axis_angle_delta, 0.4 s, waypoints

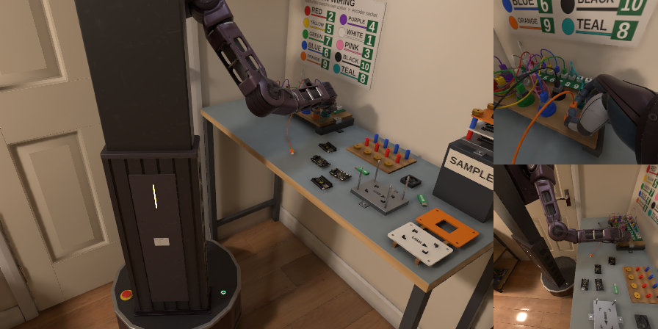R 240 -554 875, 55 31 -78, 55 -84 5, 3, tips 17 27 91, 15 48 92, 6 38 53, -8 37 47, -18 36 43. Base. Camera -1058 -228 1446, 85 -4 -53, -4 -100 1

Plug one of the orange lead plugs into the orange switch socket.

position: 0.0 0.0 -0.1; rotation: 0.66 -0.74 0.11 0.1; gripper: 0.5; thumb: -0.3 -0.2 0.0; index: 0.0 0.5 -0.1; middle: -0.1 -0.2 0.9; ring: 0.0 -0.3 0.7; little: 0.1 -0.2 0.5
base: 0.0 0.0 0.0
